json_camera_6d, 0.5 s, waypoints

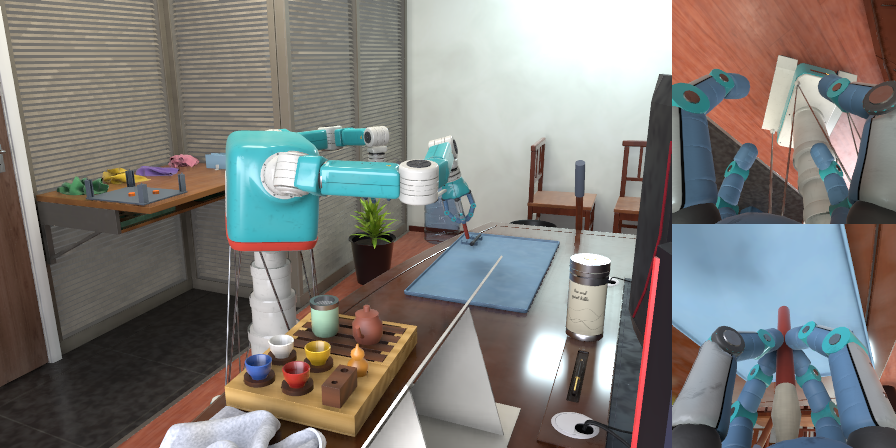R 368 -15 1683, 33 89 30, 13 -36 92, 7, tips 0 -10 122, 11 0 121, 0 10 122, -10 0 122. L 145 -94 2052, 3 96 27, 94 6 -33, 68, tips 0 41 123, 41 0 123, 0 -41 123, -41 0 123. Base. Camera 564, -3 -96 -26
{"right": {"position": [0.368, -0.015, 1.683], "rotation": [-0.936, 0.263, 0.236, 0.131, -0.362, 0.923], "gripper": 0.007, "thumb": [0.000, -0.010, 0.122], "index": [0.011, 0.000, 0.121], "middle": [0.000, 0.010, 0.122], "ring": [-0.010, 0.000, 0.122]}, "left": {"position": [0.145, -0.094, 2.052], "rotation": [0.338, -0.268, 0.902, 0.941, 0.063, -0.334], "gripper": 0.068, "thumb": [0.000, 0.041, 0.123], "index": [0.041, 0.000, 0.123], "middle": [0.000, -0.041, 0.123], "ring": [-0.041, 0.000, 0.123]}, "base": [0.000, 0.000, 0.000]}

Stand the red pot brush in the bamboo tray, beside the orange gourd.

{"right": {"position": [0.293, 0.021, 1.501], "rotation": [-0.686, 0.063, 0.725, 0.681, -0.294, 0.671], "gripper": 0.000, "thumb": [0.000, -0.004, 0.118], "index": [0.002, 0.000, 0.117], "middle": [0.000, 0.001, 0.117], "ring": [-0.001, 0.000, 0.117]}, "left": {"position": [0.146, -0.094, 2.052], "rotation": [0.338, -0.269, 0.902, 0.940, 0.062, -0.334], "gripper": 0.068, "thumb": [0.000, 0.041, 0.123], "index": [0.041, 0.000, 0.123], "middle": [0.000, -0.041, 0.123], "ring": [-0.041, 0.000, 0.123]}, "base": [0.000, 0.000, 0.000]}
